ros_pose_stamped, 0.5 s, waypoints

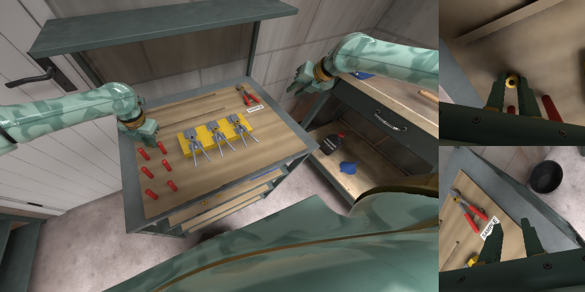R 516 -477 124, 50 4 -86, -51 -79 -33, 29. L 544 105 26, 1 1 -100, -53 -85 -1, 19. Base. Camera 156 -26 482, 52 -20 -83, -36 -93 0
right_pose: {position: {x: 0.5158, y: -0.4768, z: 0.1242}, orientation: {x: -0.915, y: 0.307, z: -0.240, w: 0.100}}
right_gripper: {position: 0.0289}
left_pose: {position: {x: 0.5440, y: 0.1046, z: 0.0263}, orientation: {x: -0.962, y: 0.274, z: -0.002, w: 0.005}}
left_gripper: {position: 0.0189}
base: {forward: 0.0000, left: 0.0000, turn_left: 0.000}

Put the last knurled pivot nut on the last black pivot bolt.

right_pose: {position: {x: 0.5158, y: -0.4768, z: 0.1242}, orientation: {x: -0.917, y: 0.304, z: -0.237, w: 0.100}}
left_pose: {position: {x: 0.5221, y: 0.0443, z: 0.0693}, orientation: {x: -0.963, y: 0.270, z: -0.002, w: 0.000}}
left_gripper: {position: 0.0001}
